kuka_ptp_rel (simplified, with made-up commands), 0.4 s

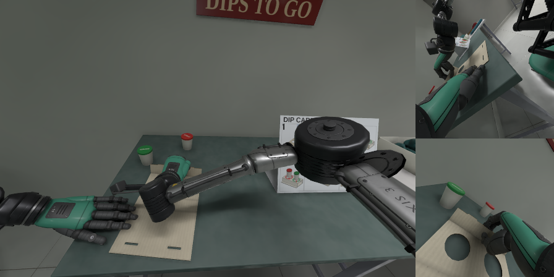R joints 112 16 -112 107 27 -93 115, 593 1 791, 46 -11 -88, 85 -22 47, 0, tips 17 52 115, 23 66 124, 6 64 124, -10 40 60, -21 39 55. L joints 54 74 -50 108 121 -59 -85, 468 214 732, 15 -22 -96, 10 97 -21, 32, tips 55 -104 75, 28 -146 93, 5 -155 99, -18 -145 97, -40 -123 85. Torso joints 119. Base. Camera 227 -20 1169, 83 -20 -53, -19 -98 6

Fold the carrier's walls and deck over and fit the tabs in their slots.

R: PTP_REL {A1 0.13, A2 -0.18, A3 -0.37, A4 0.27, A5 -0.41, A6 -0.30, A7 0.37}
R: SET_thumb({thumb_x -1.6, thumb_y -10.1, thumb_z 5.2})
R: SET_index({index_x 1.1, index_y 5.5, index_z 2.1})
R: SET_middle({middle_x -0.5, middle_y 3.3, middle_z 2.0})
R: SET_ring({ring_x 0.1, ring_y 0.9, ring_z -1.3})
R: SET_little({little_x -0.3, little_y 1.1, little_z -1.8})
L: GRIP(16.3)
L: SET_index({index_x -0.4, index_y 3.9, index_z 2.4})
L: SET_middle({middle_x -0.4, middle_y 2.4, middle_z 2.6})
